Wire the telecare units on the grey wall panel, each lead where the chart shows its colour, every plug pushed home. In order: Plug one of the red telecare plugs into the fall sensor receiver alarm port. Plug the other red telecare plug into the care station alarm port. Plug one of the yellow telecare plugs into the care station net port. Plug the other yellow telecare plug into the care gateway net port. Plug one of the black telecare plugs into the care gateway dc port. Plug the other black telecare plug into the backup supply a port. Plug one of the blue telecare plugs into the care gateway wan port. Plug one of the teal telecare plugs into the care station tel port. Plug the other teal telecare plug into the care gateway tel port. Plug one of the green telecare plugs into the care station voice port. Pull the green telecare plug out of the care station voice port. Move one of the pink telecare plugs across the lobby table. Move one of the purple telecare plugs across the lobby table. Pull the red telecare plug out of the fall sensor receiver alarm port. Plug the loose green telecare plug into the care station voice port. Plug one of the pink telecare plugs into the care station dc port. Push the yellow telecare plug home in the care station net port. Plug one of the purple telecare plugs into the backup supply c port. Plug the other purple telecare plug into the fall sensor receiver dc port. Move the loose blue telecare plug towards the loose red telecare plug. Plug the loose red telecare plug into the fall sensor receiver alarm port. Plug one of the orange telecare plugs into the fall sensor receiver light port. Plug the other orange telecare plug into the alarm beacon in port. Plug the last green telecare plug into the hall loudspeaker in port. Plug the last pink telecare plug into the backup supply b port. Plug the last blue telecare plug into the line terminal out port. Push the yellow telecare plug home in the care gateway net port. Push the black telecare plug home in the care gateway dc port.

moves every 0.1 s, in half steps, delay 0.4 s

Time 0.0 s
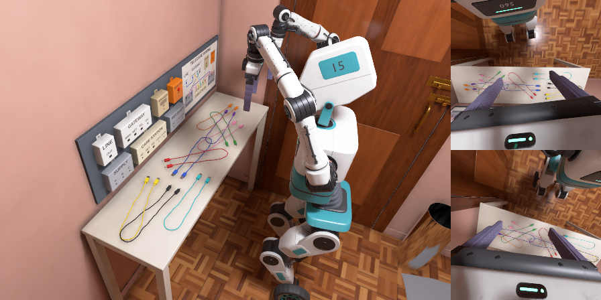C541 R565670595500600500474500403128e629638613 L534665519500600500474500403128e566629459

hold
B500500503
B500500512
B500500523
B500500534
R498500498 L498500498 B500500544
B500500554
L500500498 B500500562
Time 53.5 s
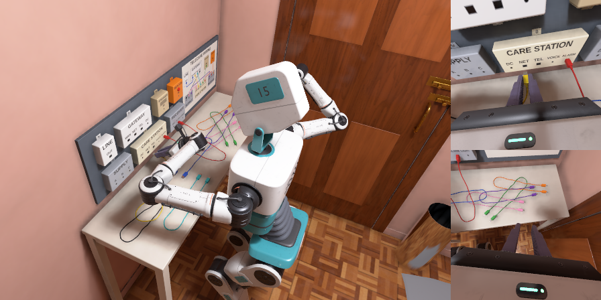C541 R570721608462586533565500576031e646711557 L433747524428561532541500591014e448708435

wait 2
L493502505
L484502507500500498500
L484502507
L489500506
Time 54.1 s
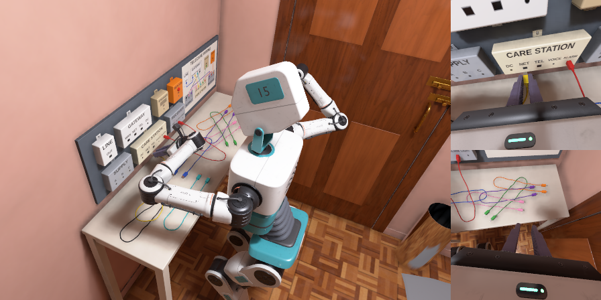C541 R570721608462586533565500576031e646712557 L433747524428561533541500591014e448708435

L491500506
L491500504
L491500504
L491500502
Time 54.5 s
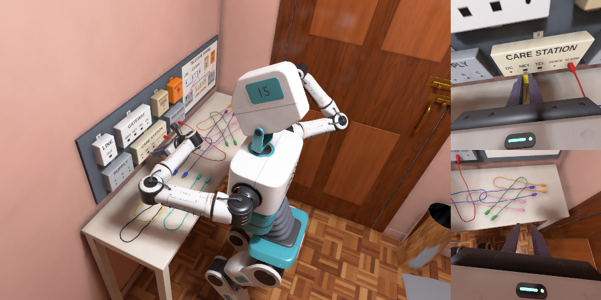C541 R570721608462586533565500576031e646712557 L430747525428562533541500591014e448708435

L493500503
hold
hold
hold
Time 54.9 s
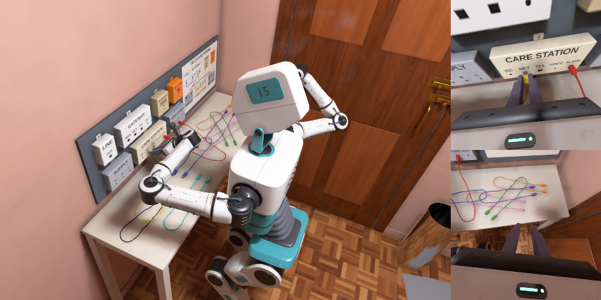C541 R570721608462586533565500576031e646712557 L428747526428562533541500591014e448708435

hold
L489500504
L482500507
L473500511
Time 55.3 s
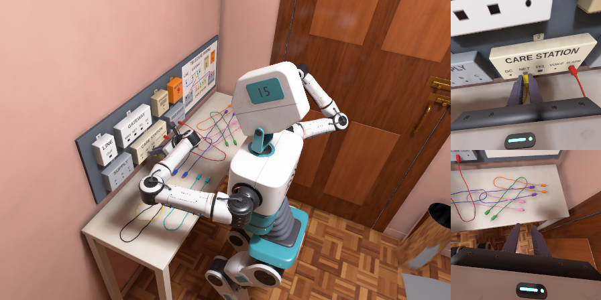C541 R570721608462586533565500576031e646712557 L428747526429562533541500591014e448708435

L475500512
L476500510
L480500508
hold
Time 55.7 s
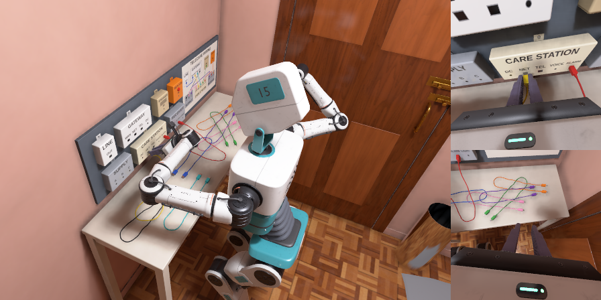C541 R570721608462586533565500576031e646712557 L427747527429562532541500591014e448708435

hold
hold
L495500503
L504500499
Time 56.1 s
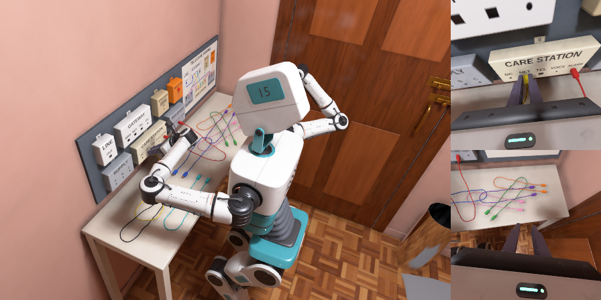C541 R571721608462586533565500576031e646712557 L425747528429563532541500591014e448708435

hold
L504500499
hold
hold
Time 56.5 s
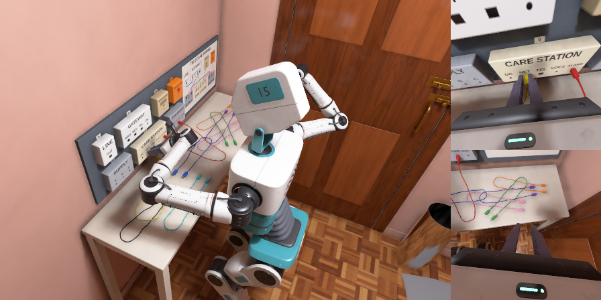C541 R570721608462586533565500576031e646712557 L426747528429562532541500591014e448708435

L502500500500500500517
L500500502
hold
hold
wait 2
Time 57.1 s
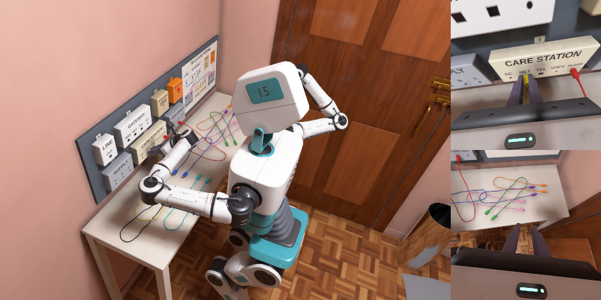C541 R570721608462586533565500576031e646712557 L426747528428561533541499591014e448709435

hold
hold
L509494496
L522484490498500500500
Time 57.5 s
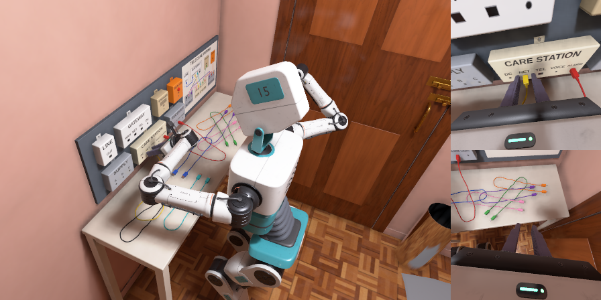C541 R570721608462586533565500576031e646712557 L426747528428561533541499591031e448709435

L540472481498504500500
L555468476500508500500
L567474470500516500500
L571482469500524500500
L557492468500530500500
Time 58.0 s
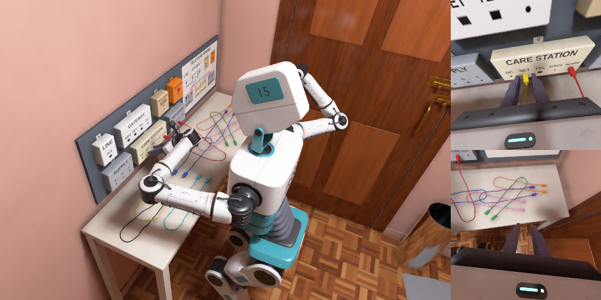C541 R570721608462587532565500576031e646712557 L431744526429562533542500591031e448707435

L536500470498534500500
L511508474498536500500e495504407
L492512476500536500500
L484512479500536498500
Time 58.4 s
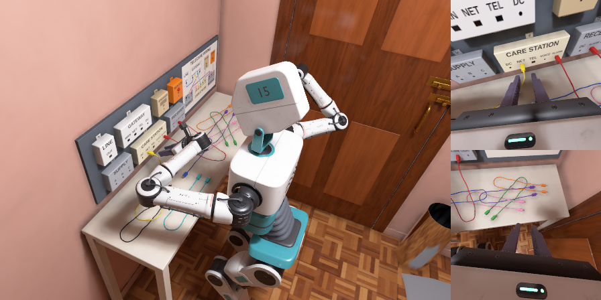C541 R570721608462587532565500576031e646712557 L444739520434561543555500584031e447706430

L484514479498538498500
L482514478500538500500
L482514478500536500500
L482514476500536498500
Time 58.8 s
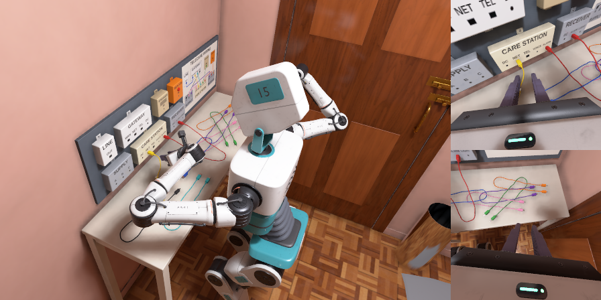C541 R570721608462586532565500576031e645712557 L445741514448561559575501566031e446707411

L484512477500538500500
L482512478500538500500
L482514478500538500500
L482514476500536500500
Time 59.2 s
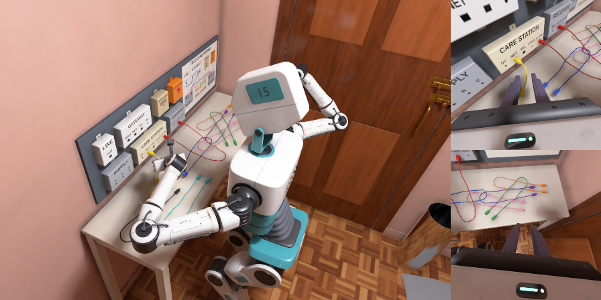C541 R570721608462586532565500576031e645712557 L441745508469562572592500539031e452711385

L484514477500536500500
L484512479500538500500
L484514477500538500500
L486512479500536502500
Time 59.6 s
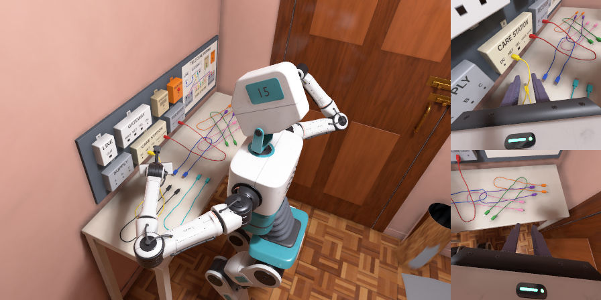C541 R570721608462586532565500576031e645712557 L437747503491562578599500512031e456712377

L487510481500534502500
L492508486500526500500
L496506491500516500500e494498511
L497502495
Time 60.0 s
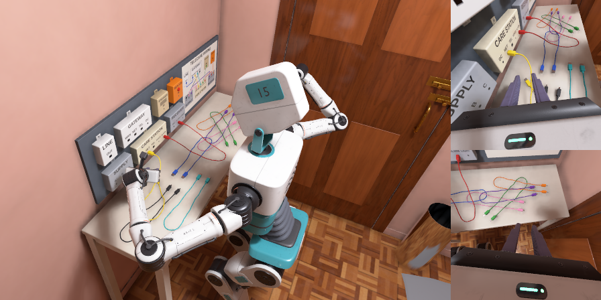C541 R570721608462586533565500576031e645712557 L433750498512562578599500484031e456716378

hold
hold
hold
L501504504500492500500
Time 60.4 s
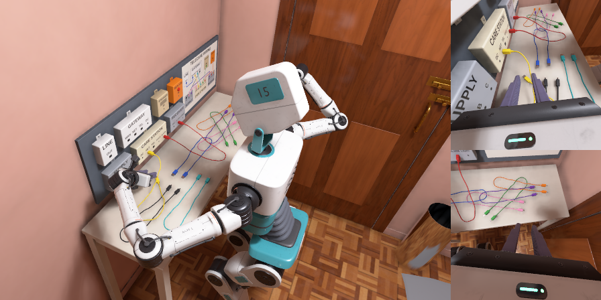C541 R570721608462586533565500576031e645712557 L431751496523561576596500471031e455717381

L502506509500484500500
L504508513500474500500
L505510517500468500500
L506510520500464500500
L506510522500464502500
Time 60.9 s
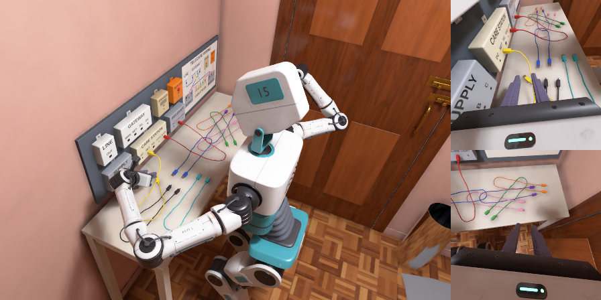C541 R570721608462586533565500576031e645712557 L432752497518562577597500477031e455716379

L508510522500464500500
L508510520500464498500
L508510520500464500500
L506514520500466500500
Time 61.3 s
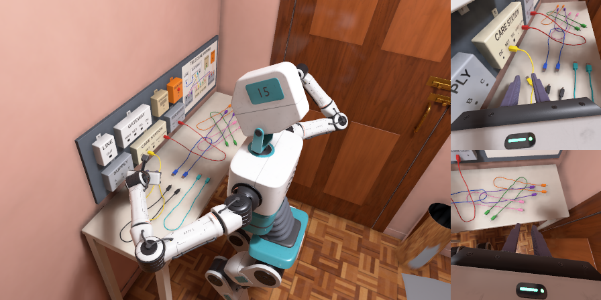C541 R570721608462586533565500576031e645712557 L433754501497562578600501503031e457714376

L501532516502474500500
L498550512502484500500
L499560508500492500500e495526513
L497560506e499524508
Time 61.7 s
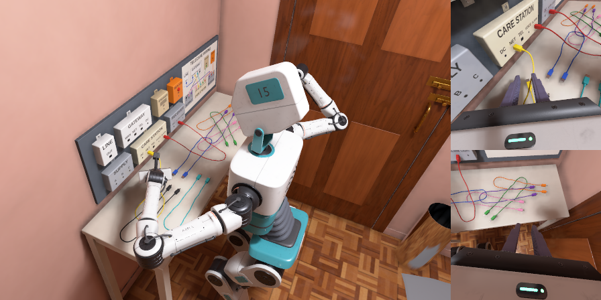C541 R570721608462587533565500576031e645712557 L435757506477562575596500529031e455713380

L498546502
L500528500
L500512500
hold
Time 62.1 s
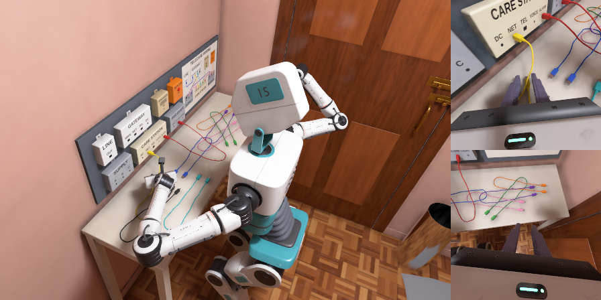C541 R570721608462587533565500576031e645712557 L435768508471562573593500536031e454718383

hold
L500500498500500500469
hold
hold
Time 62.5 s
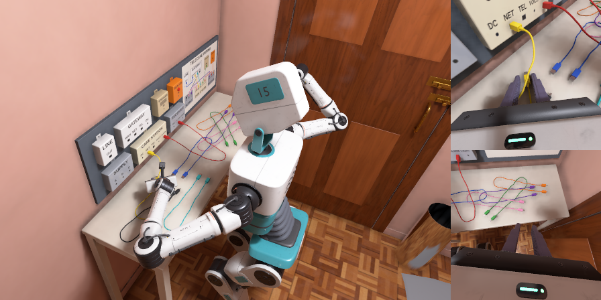C541 R570721608462586533565500576031e646712557 L435773508471562573593500536031e454722384

hold
hold
hold
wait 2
L502494498
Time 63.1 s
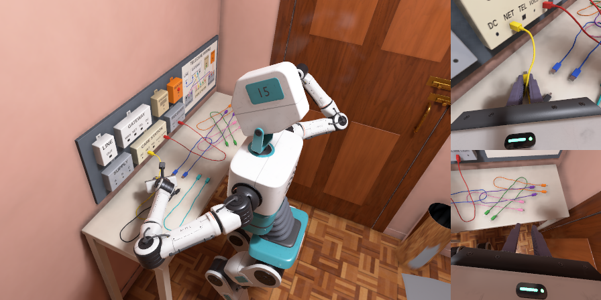C541 R570721608462586533565500576031e645712557 L435773508471562573593500536014e454722383

L509486498500498500500
L524474490500494500500
L540464481500490500500
L556458474500484500500
L560454473500478500500
L540440481500474500500e483484525
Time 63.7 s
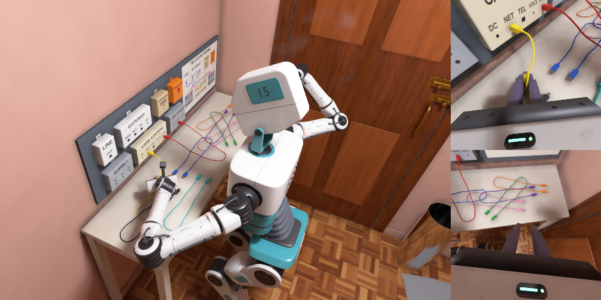C541 R570721608462587533565500576031e645712557 L437770507470562573592500538014e454722383

L514428490500472500500e475470548
L489416502498470500500e468456563
L474408509498468500500
L470404510500468500500
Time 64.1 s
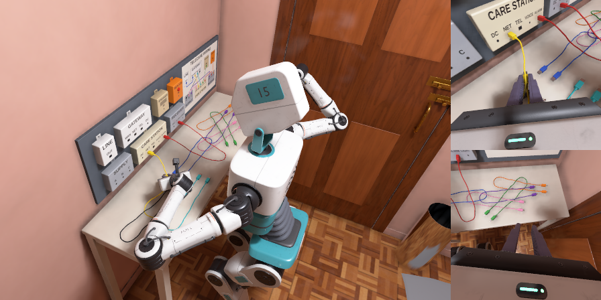C541 R570721608462586533565500576031e646712557 L448761501461561568587500550014e455722382

L470404510500468500500
L468404510500468500500
L468404510500468500500e497430569
L468406510500470502500e505424560
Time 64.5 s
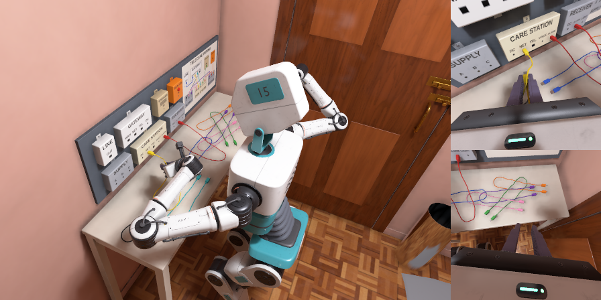C541 R570721608462586533565500576031e646712557 L445742502446562557573500568014e449713395

L467412512500472502500e513418549
L461434515502478502500e512440531
L456454516502484502500
L457474514
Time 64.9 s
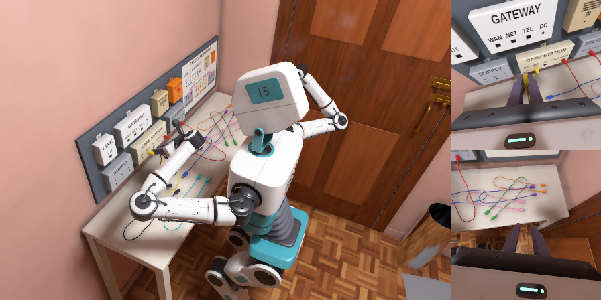C541 R570721608462587533565500576031e645712557 L438721504434562543554500584014e446700410

L465488512
L481492505
hold
hold
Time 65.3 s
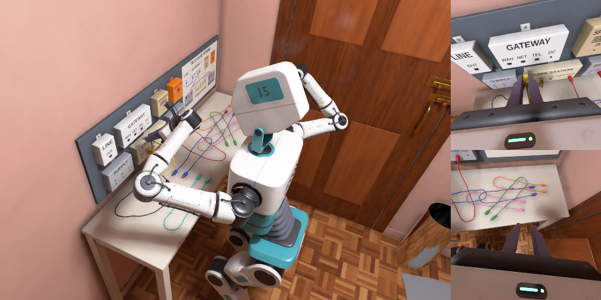C541 R570722608462587533565500576031e646712557 L428709508429563531541501591014e449687420

hold
hold
hold
hold
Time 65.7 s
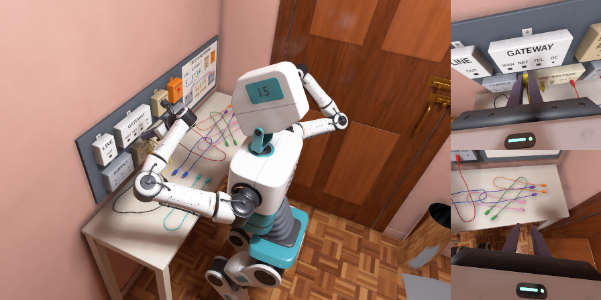C541 R570721608462587532565500576031e646712557 L426709509429563532542501591014e448688420

hold
hold
hold
hold
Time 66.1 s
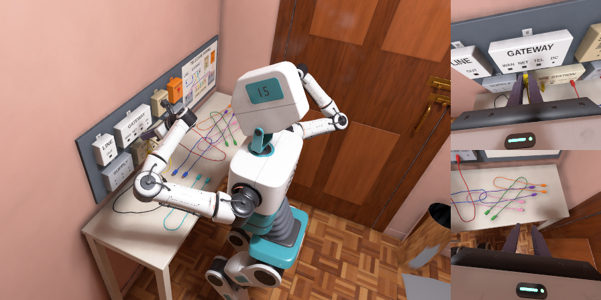C541 R570721608462587532565500576031e646712557 L426709509429563532542501591014e448688420

hold
L492494500504498503500
L485490501
L485492501
